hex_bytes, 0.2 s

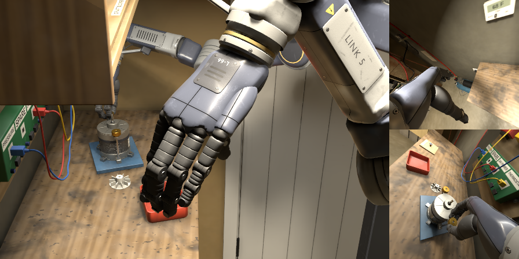R -243 702 1375, 1 100 0, -33 0 -94, 15, tips 17 31 124, 23 59 125, 6 62 125, -10 41 57, -21 41 52. L -6 326 496, -8 100 6, 66 1 75, 96, tips 15 12 123, 21 -106 124, 4 -106 125, -13 -107 122, -28 -104 102. Base. Camera 1678, 0 48 88, 100 0 0

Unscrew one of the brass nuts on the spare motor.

80C7F6803805807803FE680080080080080080080080080080680C7F2800800800800800800800800800000800800800800800800800800800800800800800800800800800800
